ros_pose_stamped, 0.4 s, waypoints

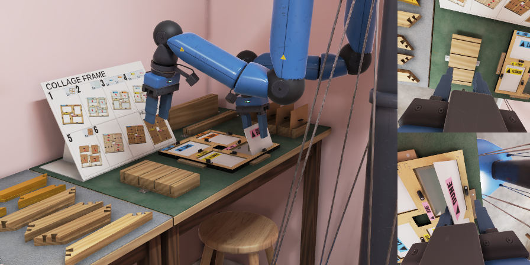R 327 -57 71, -18 0 -98, -98 1 18, 44. L 425 298 196, 20 0 -98, -1 -100 0, 44. Base. Camera -549 1426 614, 57 -77 -30, -81 -59 -1
right_pose: {position: {x: 0.3266, y: -0.0572, z: 0.0713}, orientation: {x: 0.701, y: -0.707, z: -0.062, w: 0.062}}
right_gripper: {position: 0.0444}
left_pose: {position: {x: 0.4251, y: 0.2985, z: 0.1955}, orientation: {x: -0.995, y: 0.004, z: -0.102, w: 0.001}}
left_gripper: {position: 0.0437}
base: {forward: 0.0000, left: 0.0000, turn_left: 0.000}

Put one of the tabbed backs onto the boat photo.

right_pose: {position: {x: 0.3908, y: -0.0571, z: 0.0376}, orientation: {x: 0.695, y: -0.702, z: -0.109, w: 0.109}}
left_pose: {position: {x: 0.4248, y: 0.2983, z: 0.1955}, orientation: {x: -0.995, y: 0.004, z: -0.102, w: 0.001}}
base: {forward: 0.0000, left: -0.0001, turn_left: 0.000}
